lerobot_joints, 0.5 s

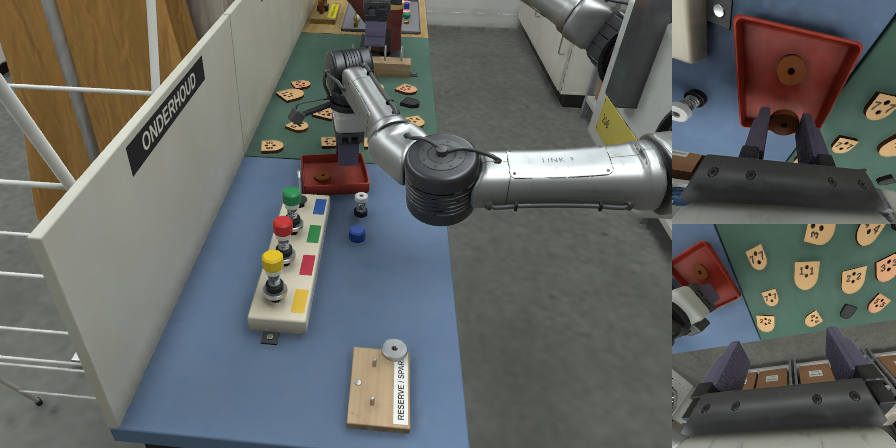R joints 112 43 -93 95 -73 101 -126, 528 -227 242, 0 0 -100, 0 -100 0, 94. L joints 82 6 -79 75 80 -98 78, 568 -42 59, 0 0 -100, 20 -98 0, 34. Torso joints 180. Camera 497 900 608, 8 -79 -61, -99 -10 1
{"right_j1.pos": 111.7, "right_j2.pos": 42.8, "right_j3.pos": -92.6, "right_j4.pos": 95.2, "right_j5.pos": -72.9, "right_j6.pos": 100.6, "right_j7.pos": -126.4, "right_grip.pos": 100, "left_j1.pos": 82.1, "left_j2.pos": 6.1, "left_j3.pos": -78.6, "left_j4.pos": 74.6, "left_j5.pos": 79.6, "left_j6.pos": -97.7, "left_j7.pos": 78.2, "left_grip.pos": 36, "t1.pos": 179.9}

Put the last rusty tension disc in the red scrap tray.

{"right_j1.pos": 111.8, "right_j2.pos": 42.8, "right_j3.pos": -92.6, "right_j4.pos": 95.1, "right_j5.pos": -72.9, "right_j6.pos": 100.7, "right_j7.pos": -126.4, "right_grip.pos": 100, "left_j1.pos": 79.9, "left_j2.pos": 6.4, "left_j3.pos": -81.3, "left_j4.pos": 74.2, "left_j5.pos": 78.3, "left_j6.pos": -94.2, "left_j7.pos": 77.8, "left_grip.pos": 0, "t1.pos": 179.1}
